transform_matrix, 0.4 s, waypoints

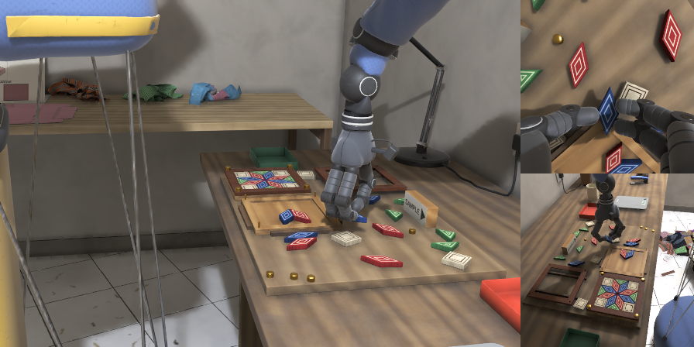R 562 -52 58, 0 0 -100, -83 -56 0, 20, tips 0 -22 159, 15 20 160, -15 20 160. Camera 3 -1044 497, 33 89 -30, 94 -34 3
matrix: 0.560 -0.828 -0.001 0.562 -0.828 -0.560 -0.004 -0.052 0.003 0.003 -1.000 0.058; gripper: 0.020; thumb: 0.000 -0.022 0.159; index: 0.015 0.020 0.160; middle: -0.015 0.020 0.160

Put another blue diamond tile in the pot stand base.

matrix: 0.819 -0.574 -0.004 0.518 -0.574 -0.819 0.003 0.032 -0.005 0.000 -1.000 0.060; gripper: 0.005; thumb: 0.000 -0.018 0.156; index: 0.015 0.016 0.159; middle: -0.015 0.016 0.159
